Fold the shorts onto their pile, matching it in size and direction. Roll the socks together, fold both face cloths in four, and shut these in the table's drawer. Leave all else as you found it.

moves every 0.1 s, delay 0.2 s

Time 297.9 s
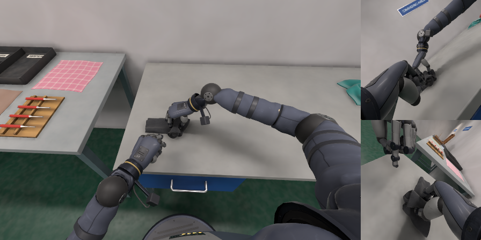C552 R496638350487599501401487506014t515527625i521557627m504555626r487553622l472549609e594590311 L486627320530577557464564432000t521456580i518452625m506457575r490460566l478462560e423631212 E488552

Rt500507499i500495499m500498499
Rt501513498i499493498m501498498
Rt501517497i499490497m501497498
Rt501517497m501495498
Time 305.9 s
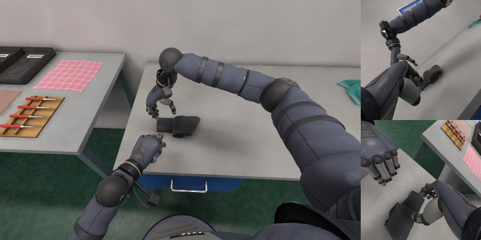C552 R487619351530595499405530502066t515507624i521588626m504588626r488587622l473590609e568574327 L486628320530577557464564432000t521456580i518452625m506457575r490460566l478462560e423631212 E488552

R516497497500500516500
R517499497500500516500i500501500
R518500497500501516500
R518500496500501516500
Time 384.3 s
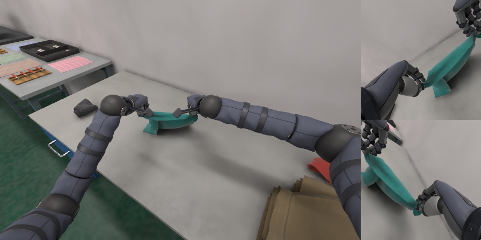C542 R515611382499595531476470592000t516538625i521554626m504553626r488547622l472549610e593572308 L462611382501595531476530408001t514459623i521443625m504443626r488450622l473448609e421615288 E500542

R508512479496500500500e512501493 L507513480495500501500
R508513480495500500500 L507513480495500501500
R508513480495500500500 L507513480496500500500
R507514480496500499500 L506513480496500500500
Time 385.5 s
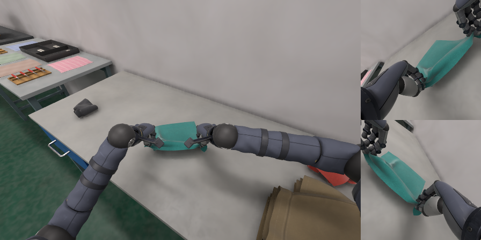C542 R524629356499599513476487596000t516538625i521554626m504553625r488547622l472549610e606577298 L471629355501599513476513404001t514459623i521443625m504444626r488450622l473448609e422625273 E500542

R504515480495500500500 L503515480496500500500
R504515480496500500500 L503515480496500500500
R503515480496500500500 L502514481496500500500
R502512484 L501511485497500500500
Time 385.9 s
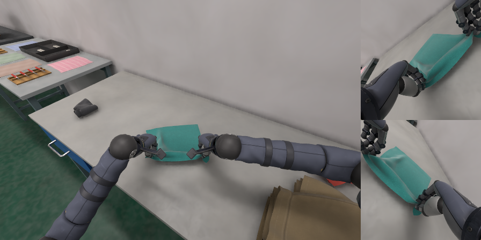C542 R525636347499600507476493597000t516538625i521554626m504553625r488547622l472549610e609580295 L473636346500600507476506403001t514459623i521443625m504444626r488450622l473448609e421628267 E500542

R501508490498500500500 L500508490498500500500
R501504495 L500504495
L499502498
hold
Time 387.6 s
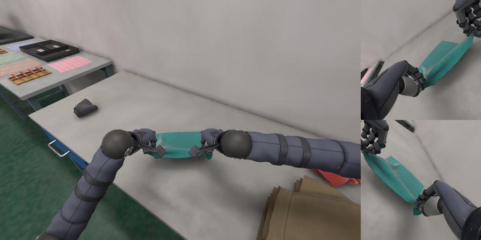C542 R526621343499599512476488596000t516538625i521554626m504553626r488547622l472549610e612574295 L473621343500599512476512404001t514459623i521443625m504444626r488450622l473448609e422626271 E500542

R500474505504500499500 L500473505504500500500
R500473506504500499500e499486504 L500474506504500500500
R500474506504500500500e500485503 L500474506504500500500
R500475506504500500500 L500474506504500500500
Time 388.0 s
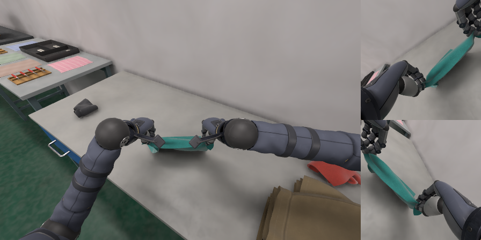C542 R526611345499598517476483596000t516538625i521554626m504553626r488547622l472549610e612570296 L473611345500599517476517404001t514459623i521443625m504444626r488450622l473448609e424623278 E500542

R501475506503500500500 L500475507504500501500
R500474508503500500500 L500475508503500501500
R500475509503500500500 L500475508503500500500
R500475509503500500500 L499475508503500500500
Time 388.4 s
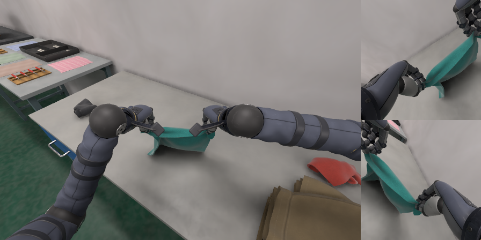C542 R526598348500597524476477594000t516538625i521554626m504553626r488547622l472549610e612564297 L473598348500597524476523406001t514459623i521443625m504444626r488450622l473448609e426618285 E500542

R500476508503500500500 L499476509503500500500
R500481507 L500481507502500500500
R500488505502500500500 L500487505502500500500
R500493503 L499493503
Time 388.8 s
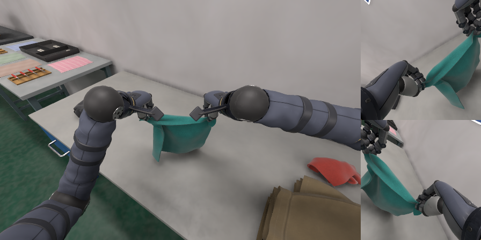C542 R526586352500596528476473593000t516538625i521554626m504553626r488547622l472549610e611560298 L473587352500596528476527407001t514459623i521443625m504444626r488450622l473448609e428612293 E500542

Re500495500
hold
L500500499
hold
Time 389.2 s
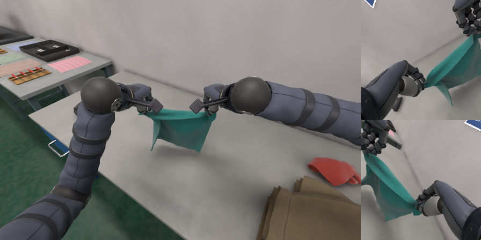C542 R526583354500595530476471593000t516538625i521554626m504553626r488547622l472549610e610558299 L473583354500595530476529407001t514459623i521443625m504444626r488450622l473448609e428610295 E500542

hold
hold
hold
hold
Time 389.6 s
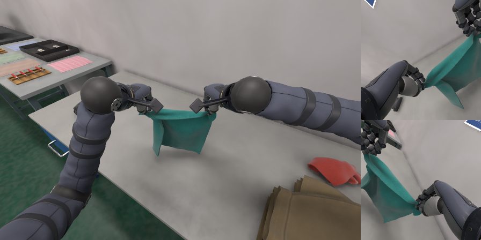C542 R526583354500595530476471593000t516538625i521554626m504553626r488547622l472549610e610557299 L473583354500595530476529407001t514459623i521443625m504444626r488450622l473448609e428609295 E500542

hold
hold
hold
hold
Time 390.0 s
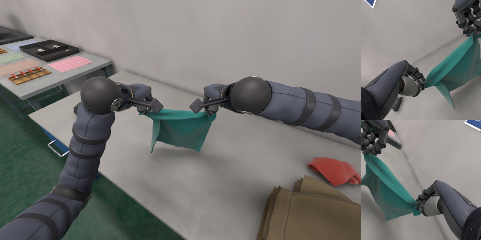C542 R526583354500595530476471593000t516538625i521554626m504553626r488547622l472549610e610557299 L473583354500595530476529407001t514459623i521443625m504444626r488450622l473448609e428610295 E500542

hold
hold
hold
hold
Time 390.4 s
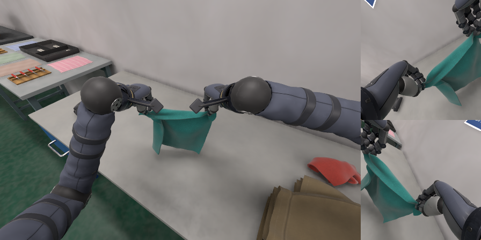C542 R526583354500595530476471593000t516538625i521554626m504553626r488547622l472549610e610557299 L473583354500595530476529407001t514459623i521443625m504444626r488450622l473448609e428610295 E500542

hold
hold
hold
hold
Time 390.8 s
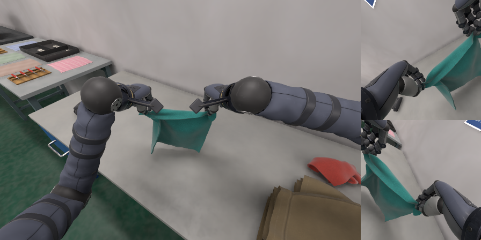C542 R526583354500595530476471593000t516538625i521554626m504553626r488547622l472549610e610557299 L473583354500595530476529407001t514459623i521443625m504444626r488450622l473448609e428610295 E500542

hold
hold
hold
hold
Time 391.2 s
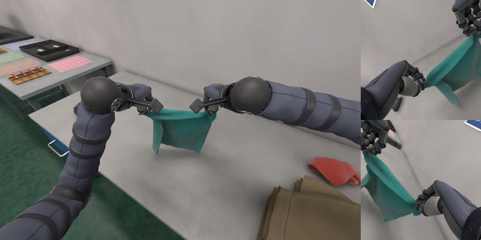C542 R526583354500595530476471593000t516538625i521554626m504553626r488547622l472549610e610557299 L473583354500595530476529407001t514459623i521443625m504444626r488450622l473448609e428610295 E500542

hold
hold
hold
hold
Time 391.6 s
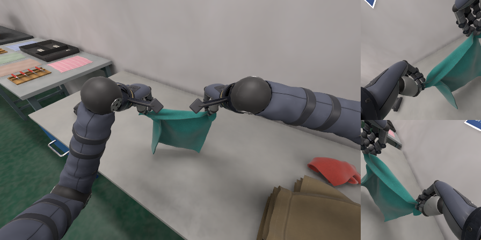C542 R526583354500595530476471593000t516538625i521554626m504553626r488547622l472549610e610557299 L473583354500595530476529407001t514459623i521443625m504444626r488450622l473448609e428610295 E500542

hold
hold
hold
hold
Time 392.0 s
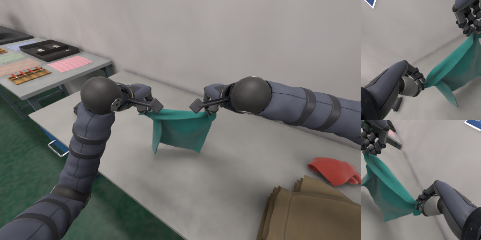C542 R526583354500595530476471593000t516538625i521554626m504553626r488547622l472549610e610557299 L473583354500595530476529407001t514459623i521443625m504444626r488450622l473448609e428610295 E500542

hold
R502503504 L500503505
R503507510501500500500 L501507510501500500500
R505511516502499500500 L504511515502501500500
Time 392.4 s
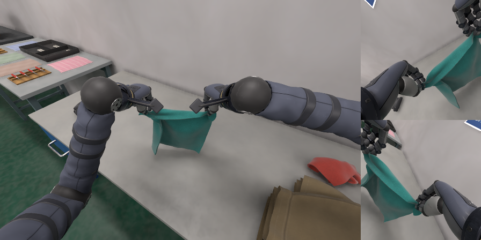C542 R526583354500595530476471593000t516538625i521554626m504553626r488547622l472549610e610557299 L473583354500595530476529407001t514459623i521443625m504444626r488450622l473448609e428610295 E500542

R507513519502499500500 L506513519503501499500
R510515519502500500500 L508515519
R513515518 L511516517
R516516516 L515515516501500500500
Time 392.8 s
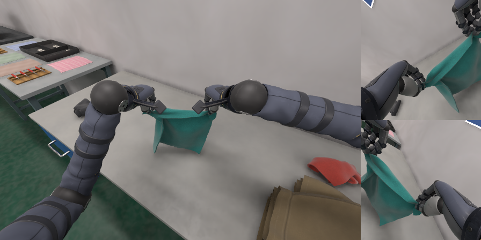C542 R528587360500595532475469592000t516538625i521554626m504553626r488547622l472549610e611560298 L475587360501595532475531408001t514459623i521443625m504444626r488450622l473448609e428611294 E500542

R517516515 L516515515e502499500
R517516514 L516515514e496495503
R517515515 L515515515e499496504
R515515517 L513514517e500495505
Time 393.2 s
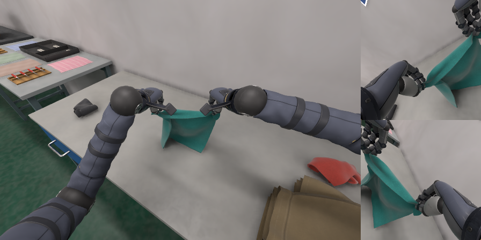C542 R534594368500595533475468592000t516538625i521554626m504553626r488547622l472549610e614564295 L481594367501595533475532408001t514459623i521443625m504444626r488450622l473448609e431612293 E500542

R514514519 L513513519e499492507
R513513521 L511513521e501492507
R512513521 L510513521e502491507
R511512521 L510512521e501489509
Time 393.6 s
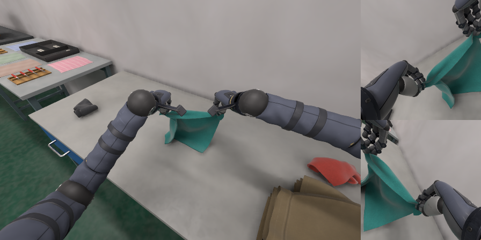C542 R540601375500595533475468592000t516538625i521554626m504553626r488547622l472549610e615566294 L488600375501594533475532409001t514459623i521443625m504444626r488450622l473448609e430610296 E500542

R510512522 L509512522e504491509
R509512523 L508511523e509494507
R508512523 L507512523e511495506
R506512523 L505511523e510495505
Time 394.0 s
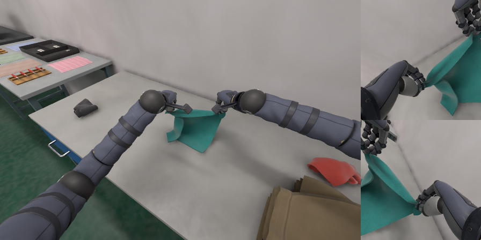C542 R545605383500595533475468592000t516538625i521554626m504553626r488547622l472549610e614568295 L492606383501594533475532408001t514459623i521443625m504444626r488450622l473448609e432606299 E500542

R503512524 L502511523e509494506
R500511524 L499510524e508493506
R498510523 L497510524e507492506
R497508519 L496508519
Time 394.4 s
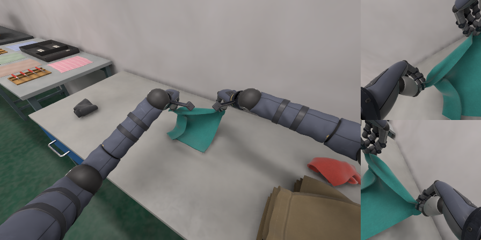C542 R547611395500595533475468592000t516538625i521554626m504553626r488547622l472549610e609570298 L495611395501595533475532408001t514459623i521443625m504444626r488450622l473448609e436603302 E500542

R498505513 L497505512
R499502506 L498502506
hold
hold
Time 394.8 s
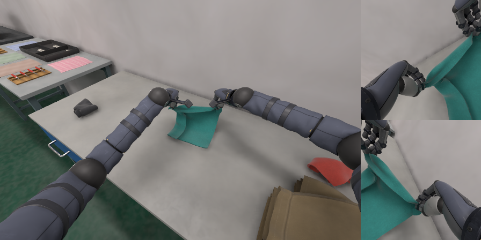C542 R546615403500595532475468592000t516538625i521554626m504553626r488547622l472549610e603571302 L494615403501594533475532409001t514459623i521443625m504444626r488450622l473448609e439600304 E500542

hold
hold
R498495499501500500500 L496495499501499500500
R494488497502500501500 L493488497
R489481495503500501500 L488482495502500500500
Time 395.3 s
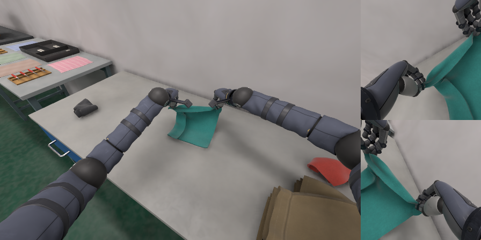C542 R546615404500594533475468592000t516538625i521554626m504553626r488547622l472549610e603571303 L493615403501594533475532409001t514459623i521443625m504444626r488450622l473448609e439600304 E500542

R486478495503500500500 L484478495503500500500
R483477496503500500500e497490504 L482478496503500501500
R482478497503500500500 L481478497503500501500
R481478498503500500500 L479478497503499500500
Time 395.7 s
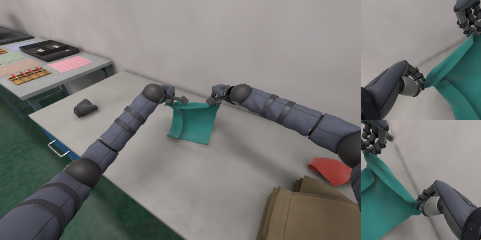C542 R542609402499593536476465590000t516538625i521554626m504553626r488547622l472549610e603570303 L490609402501593536476535409001t514459623i521443625m504444626r488450622l473448609e435600304 E500542

R480479498503500500500 L479478498503500500500
R480479499503500500500 L478479500503500500500
R479480501502500500500 L477480501503500500500
R479482502502500500500i499487495 L477482502502500500500
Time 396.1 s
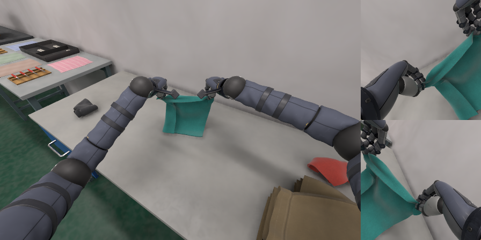C542 R533598401499591541476460588000t516538625i521554626m504553626r488547622l472549610e600566305 L480598401500591541476539411001t514459623i521443625m504444626r488450622l473448609e428598304 E500542

R478483503502500500500 L476483503502500500500
R477485504503500500500 L474485504502500500500
R476488504e481493509 L473487504502500500500
R474491504502501499500 L471490504502500500500
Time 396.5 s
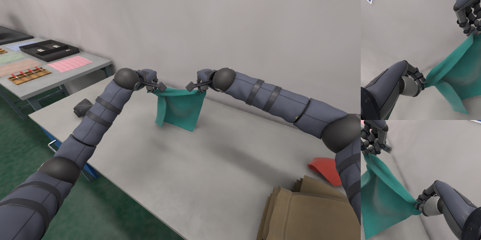C542 R523590402498590544476457587000t516539625i520554626m504553626r488547622l472549610e593564309 L470590402500590544476543413001t514459623i521443625m504444626r488450622l473448609e422596303 E500542

R473494504502501499500 L470493504502500500500
R473497504502500500500 L470496505502500500500
R473497505502500500500 L470497505502499500500e483495494
R474498506502500500500 L470498505502499500500
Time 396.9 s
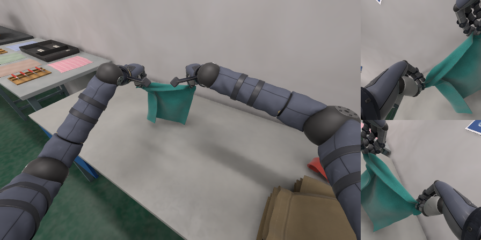C542 R512586404499588547476455586000t516539625i520554626m504553626r488547622l472549610e584562313 L458586404501589547476545414001t514459623i521443625m504444626r488450622l473448609e415594302 E500542

R475498505 L471498505
R480500504501500500500 L476499504501500500500
R487500503 L483499503
R494501502 L491500502
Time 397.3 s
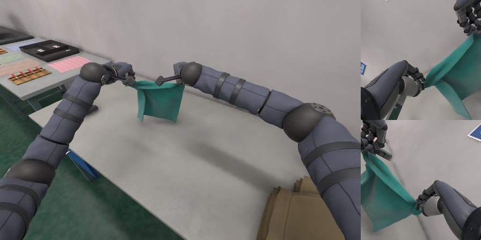C542 R499585406499587549476453585000t516539625i520554626m504553626r488547622l472549610e573562316 L446585406501587549477547415001t514459623i521443625m504444626r488450622l473448609e409592299 E500542

hold
hold
hold
hold
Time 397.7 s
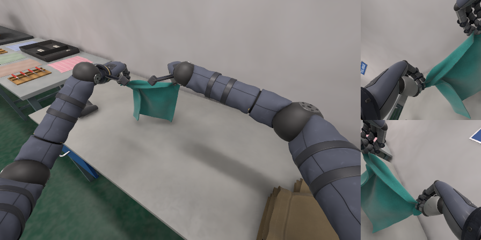C542 R495584407499587549476452584000t516539625i520554626m504553626r488547622l472549610e568562317 L442585407501587549476548415001t514459623i521443626m504444626r488450622l473448609e407592298 E500542

hold
hold
hold
hold
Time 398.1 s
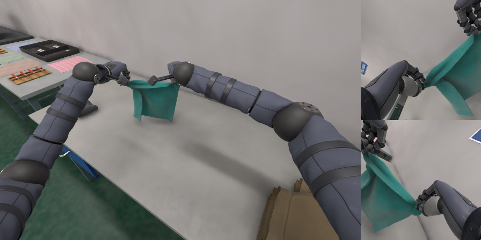C542 R495584407499587549476452584000t516539625i520554626m504553626r488547622l472549610e568562317 L442585407501587549476548415001t514459623i521443626m504444626r488450622l473448609e407592298 E500542

hold
hold
hold
hold
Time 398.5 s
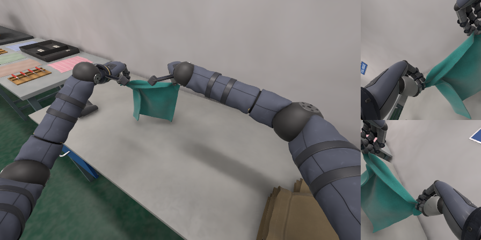C542 R495584407499587549476452584000t516539625i520554626m504553626r488547622l472549610e568562317 L442585407501587549476548416001t514459623i521443626m504444626r488450622l473448609e407592298 E500542

hold
hold
hold
hold
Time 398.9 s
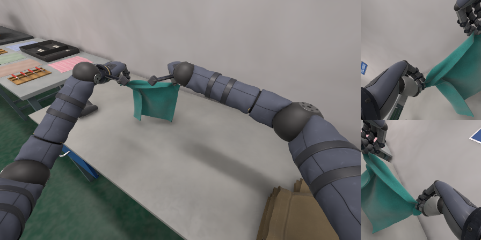C542 R495585407499587549476452584000t516539625i520554626m504553626r488547622l472549610e568562317 L442585407501587549476548416001t514459623i521443626m504444626r488450622l473448609e407592298 E500542

hold
hold
hold
hold
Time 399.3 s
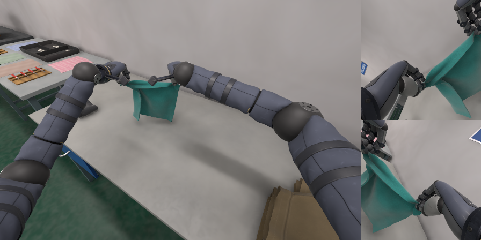C542 R495585407499587549476452584000t516539625i520554626m504553626r488547622l472549610e568562317 L442585407501587549476548416001t514459623i521443626m504444626r488450622l473448609e407592298 E500542

hold
hold
hold
hold
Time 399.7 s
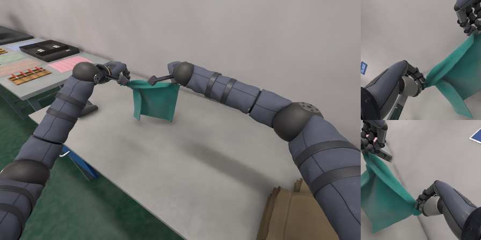C542 R495585407499587549476452584000t516539625i520554626m504553626r488547622l472549610e568562317 L442585407501587549476548416001t514459623i521443626m504444626r488450622l473448609e407592298 E500542

hold
R505505500 L501505500
R508511500499500500500e507502499 L504511501499500501500
R513518500498500499500 L508517501498500501500
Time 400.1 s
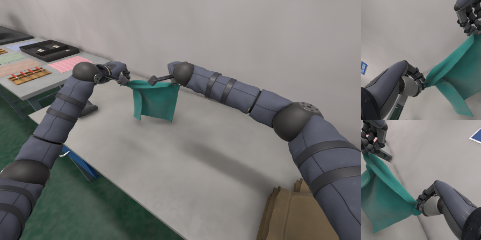C542 R495585407499587549476452584000t516539625i520554626m504553626r488547622l472549610e568562317 L442585407501587549476548416001t514459623i521443626m504444626r488450622l473448609e407592298 E500542

R517520500497501499500 L512520500497500500500
R521519498497501500500 L517519498497500500500
R524516497497500500500 L520515497498500500500
R527513496 L523512496498500500500
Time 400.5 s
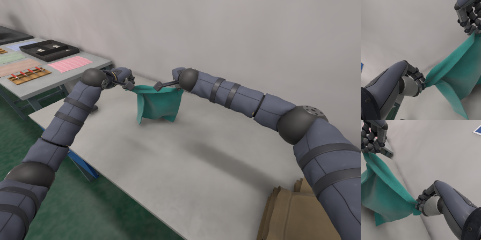C542 R500592407499588547476454586000t516539625i520554626m504553626r488547622l472549610e572564316 L446592407500589546476545414001t514459623i521443626m504444626r488450622l473448609e409594298 E500542

R527511495498500500500 L523511495498500501500
R527511493497500499500e523502493 L523511493498500501500
R526512492497500499500e522501493 L522512491497499500500
R525512491497500500500e522502492 L521511490497499500500
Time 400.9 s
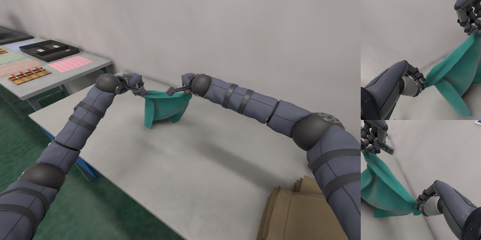C542 R510597404499590544476457587000t516539625i520554626m504553626r488547622l472549610e581567313 L456597405500590544475543413001t514459623i521443626m504444626r488450622l473448609e414597299 E500542

R525513490497501500500e522502491 L520512489497500500500
R524512489497501499500e521504490 L520513489497500500500
R523512489496500499500e520503490 L520512489497500501500
R519510491 L515509492497500501500
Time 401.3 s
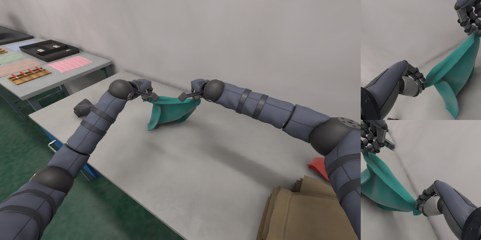C542 R519601401499591541476460588000t516539625i520554626m504553626r488547622l472549610e590568310 L465601401501591541476540411001t514459623i521443626m504444626r488450622l473448609e418600299 E500542

R514507493498500500500 L510507494
R508504496 L504504496499500500500
R504502499
hold
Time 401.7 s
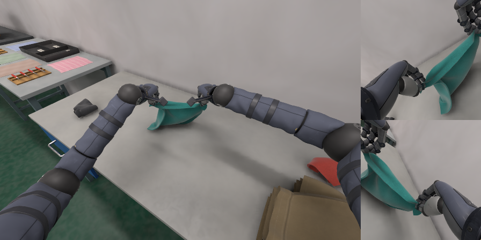C542 R526605396499593537476464590000t516539625i520554626m504553626r488547622l472549610e597569307 L472606396500593537476536410001t514459623i521443625m504444626r488450622l473448609e421603299 E500542

hold
hold
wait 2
R502501495499500500500 L498501495499499500500
R502502489498500500500 L498502489498499500500
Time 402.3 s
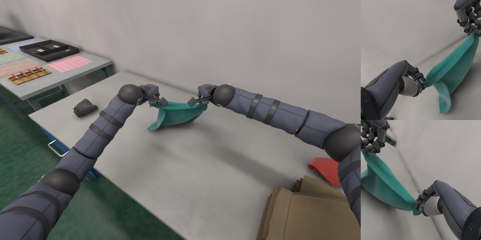C542 R527606396499593537476464590000t516539625i520554626m504553626r488547622l472549610e597570306 L473606396500593537475536410001t514459623i521443626m504444626r488450622l473448609e422603298 E500542

R502504482497501499500 L498504482497500500500
R501505477496501499500 L498505477497500500500
R500507476496500500500 L498506476496500500500
R500508476496500500500 L497507476496499500500
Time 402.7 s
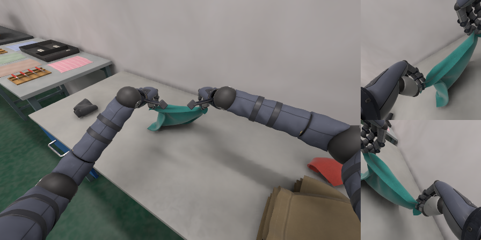C542 R526607390500594534476467591000t516538625i520554626m504553626r488547622l472549610e599570305 L472607390501594534476533409001t514459623i521443625m504444625r488450622l473448609e420604297 E500542

R500509476495500500500e508499495 L497509476496499501500
R499510476495500500500 L497509477495500501500
R498511477495500499500 L496511478495500500500
R498513478495500499500 L495513478495500500500e489505489
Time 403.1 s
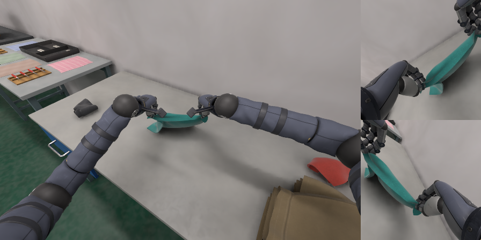C542 R525610380499596529476472593000t516538625i520554626m504553626r488547622l472549610e602571303 L472610379500596529476528407000t514459623i521443625m504444625r488450622l473448609e417608292 E500542

R498515479495501500500 L495514479495500500500
R497516479495500500500 L495515480495500500500
R497516480496500499500 L495516480495500500500
R498517481496500499500 L495516480496500500500
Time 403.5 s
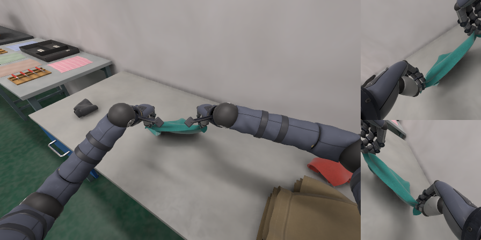C542 R524615371499597523476478594000t516538625i520554626m504553626r488547622l472549610e604573302 L470615371501597523476523405000t514459623i521443625m504444625r488450622l473448609e413611287 E500542

R498518480495500500500 L495517481496500500500
R498517480495500500500e503504497 L496517481495500500500
R499517480495500500500 L497517481495500500500
R500517480496500500500 L497517481496500501500
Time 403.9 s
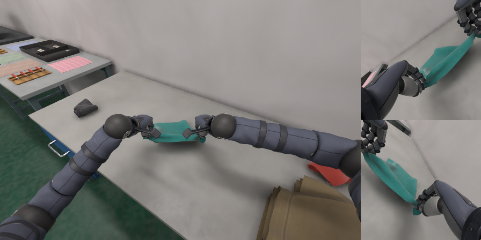C542 R522622362499599517476483596000t516538625i520554626m504553626r488547622l472549610e604576300 L469622362501598517476517404000t514459623i521443625m504444625r488450622l473448609e409614281 E500542

R500518480496500500500 L498517480496500501500
R501518480496500499500 L499517480496499500500
R502518481496500499500 L499517481496499500500
R502518481495500500500 L499518481496500500500
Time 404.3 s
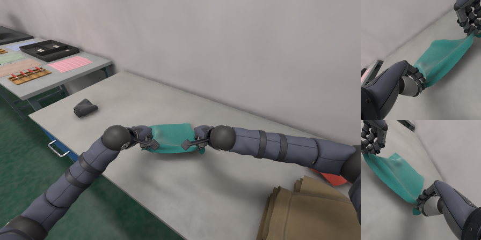C542 R521630352499599511476490596000t516538625i520554626m504553625r488547622l472549610e605579299 L468630352501599510476510403000t514459624i521443625m504445625r488450622l473448609e407617275 E500542

R502519480495500500500 L500518481496500500500
R502518481496500500500e503506495 L501518482496500500500
R503515485497500500500e502504496 L500515486497500501500
R502511490e502503497 L500510491498500501500
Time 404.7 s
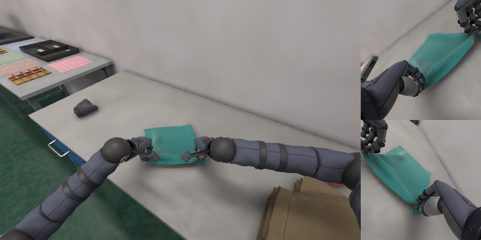C542 R521636345499600505476495597000t516538625i520554626m504553625r488547622l472549610e606583296 L468636345501600506477506403000t514459624i521443625m504445625r488450622l473448609e405619269 E500542

R501506495 L500505495
R501502498499500499500 L499503498499500500500
L499501500
R501501499499500500500
